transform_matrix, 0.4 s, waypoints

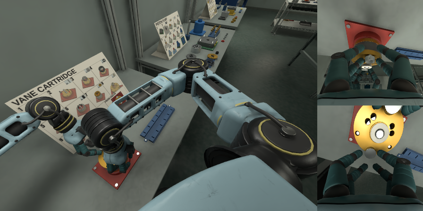R 302 -27 114, 0 0 -100, 73 -69 0, 31, tips 19 -24 131, 19 23 131, -19 14 130, -19 -13 131. L 407 30 105, -37 -28 -88, 60 -80 0, 26, tips 19 22 131, 19 -20 131, -19 -23 131, -19 23 131. Base. Camera 117 -45 575, 53 -38 -76, -58 -81 0
right matrix: 0.685 0.728 -0.003 0.302 0.728 -0.685 -0.003 -0.027 -0.004 0.000 -1.000 0.114; gripper: 0.031; thumb: 0.019 -0.024 0.131; index: 0.019 0.023 0.131; middle: -0.019 0.014 0.130; ring: -0.019 -0.013 0.131
left matrix: 0.703 0.604 -0.375 0.407 0.533 -0.797 -0.285 0.030 -0.471 0.001 -0.882 0.105; gripper: 0.026; thumb: 0.019 0.022 0.131; index: 0.019 -0.020 0.131; middle: -0.019 -0.023 0.131; ring: -0.019 0.023 0.131
base: 0.000 0.000 0.000

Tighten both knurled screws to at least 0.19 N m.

right matrix: 0.695 0.719 -0.005 0.302 0.719 -0.695 -0.001 -0.027 -0.004 -0.003 -1.000 0.124; thumb: 0.019 -0.023 0.131; index: 0.019 0.024 0.131; middle: -0.019 0.022 0.130; ring: -0.019 -0.023 0.131
left matrix: 0.711 0.594 -0.376 0.408 0.523 -0.804 -0.282 0.031 -0.470 0.004 -0.883 0.104; gripper: 0.030; thumb: 0.019 0.023 0.131; index: 0.019 -0.023 0.131; middle: -0.019 -0.024 0.131; ring: -0.019 0.024 0.131
